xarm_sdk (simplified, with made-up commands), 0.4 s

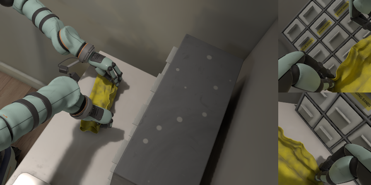R 637 80 41, 2 9 -100, 99 -12 1, 0, tips 13 33 105, 18 40 105, 5 41 106. L 660 224 47, 62 -26 -74, -71 21 -67, 0, tips 14 -33 105, 20 -43 106, 4 -38 105. Camera 668 -277 874, 7 50 -86, 98 11 14
right.set_servo_cartesian([637.4, 80.2, 40.6, 179.5, -5.0, 82.9])
right.set_gripper_position(0)
right.move_thumb(12.7, 32.6, 105.4)
right.move_index(17.9, 40.0, 104.8)
right.move_middle(4.8, 41.1, 106.1)
left.set_servo_cartesian([660.3, 224.5, 46.9, -137.7, -3.1, -109.7])
left.set_gripper_position(0)
left.move_thumb(13.7, -32.8, 105.1)
left.move_index(20.1, -42.7, 105.7)
left.move_middle(3.7, -37.8, 104.6)

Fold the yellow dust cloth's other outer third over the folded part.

right.set_servo_cartesian([650.7, 78.2, 39.6, 176.2, -5.0, 83.2])
right.move_thumb(14.1, 52.9, 97.5)
right.move_index(16.1, 28.0, 99.1)
right.move_middle(4.2, 34.1, 102.2)
left.set_servo_cartesian([668.4, 224.0, 41.5, -139.7, -3.0, -109.6])
left.move_thumb(14.7, -51.7, 97.5)
left.move_index(16.6, -29.9, 99.8)
left.move_middle(4.1, -33.1, 101.8)
